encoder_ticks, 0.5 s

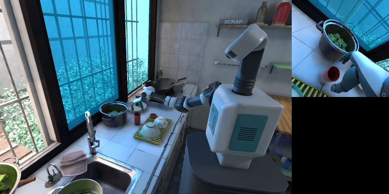R joints 28 46 62 43 -60 -5, 508 -615 147, 0 0 -100, 96 -27 0, 78, tips 15 0 125, 24 93 125, 7 93 126, -10 40 66, -22 39 60. Torso joints 432. Base. Camera 271 578 819, 12 -90 -41, -99 -14 2
2364,2569,2755,2533,1364,1993,78,15,0,125,24,93,125,7,93,126,-10,40,66,-22,39,60,432,0,0,2048

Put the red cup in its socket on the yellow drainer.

2368,2569,2747,2531,1365,1987,78,15,0,125,24,93,125,6,92,126,-10,40,66,-21,39,60,432,0,0,2048
